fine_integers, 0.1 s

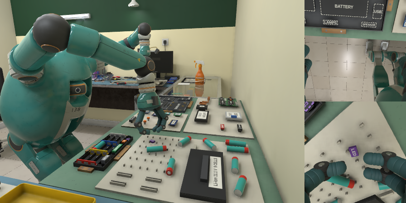R 559 -184 39, 14 -11 -98, 57 82 -1, 22, tips 0 -20 130, 12 18 131, -12 18 131. L 367 313 203, 0 0 -100, 0 -100 0, 126, tips 0 75 145, 12 -74 147, -12 -74 147. Base. Camera 767 -859 327, -29 93 -24, 96 29 -2
55884,-18441,3944,8824,28389,-892,2163,0,-2036,12997,1151,1847,13090,-1152,1826,13084,36740,31263,20329,31412,14,-1,12610,0,7514,14545,1151,-7406,14654,-1151,-7406,14654,0,0,0

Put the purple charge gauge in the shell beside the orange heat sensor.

55884,-18448,3899,8824,28388,-890,1666,0,-1960,12846,1152,1619,12945,-1152,1593,12936,36741,31259,20330,31413,13,-1,12610,0,7514,14545,1152,-7406,14654,-1152,-7406,14654,2,1,0
